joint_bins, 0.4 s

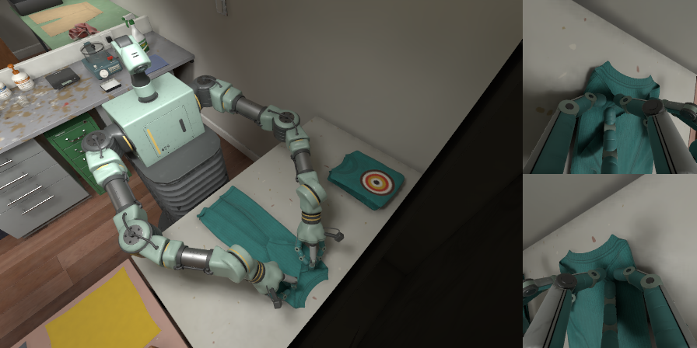R joints 81 15 -80 54 -114 64 -26, 743 -43 21, 43 41 -80, -57 -56 -59, 14, tips 0 -15 146, 13 8 147, -13 7 147. L joints 87 18 -95 55 -99 55 -24, 741 63 23, 43 -41 -81, 57 -57 59, 14, tips 0 15 147, 13 -8 147, -13 -7 146. Torso joints 243. Base. Camera 896 -237 901, -48 39 -78, 69 72 -6

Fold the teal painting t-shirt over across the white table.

128 130 128 130 128 128 127 30 128 128 128 128 128 128 128 128 128 128 130 128 129 129 128 127 25 128 128 128 128 128 128 128 128 128 128 128 128 128
